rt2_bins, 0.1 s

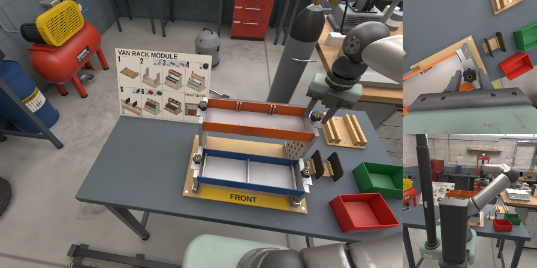R 460 -120 257, 0 0 -100, -35 -94 0, 40. Base. Camera 8 161 682, 62 9 -78, 14 -99 0

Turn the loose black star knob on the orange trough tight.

0 128 128 128 128 128 129 255 128 128 128
